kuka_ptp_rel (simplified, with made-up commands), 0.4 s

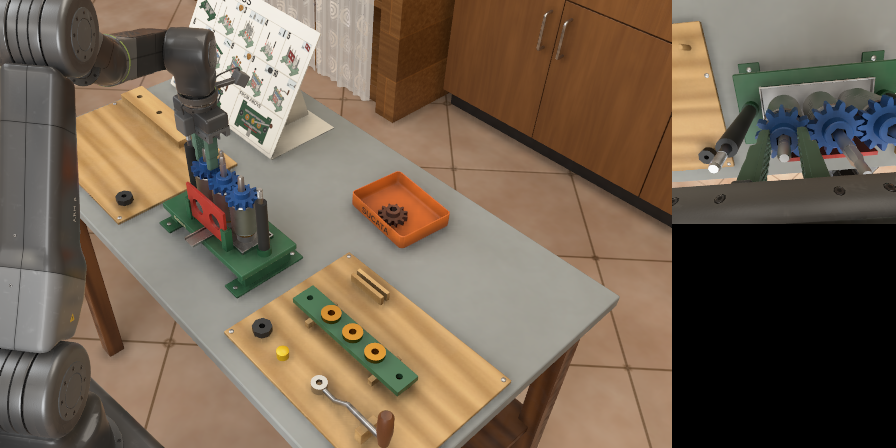R joints -34 44 71 0 66 40, 569 261 165, -1 0 -100, -12 -99 0, 27. Torso joints 443. Base. Camera -76 -620 994, 55 48 -68, 66 -75 1

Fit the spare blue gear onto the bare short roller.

PTP_REL {A1 0.00, A2 0.22, A3 0.17, A4 0.00, A5 -0.39, A6 0.00}
GRIP(0.7)
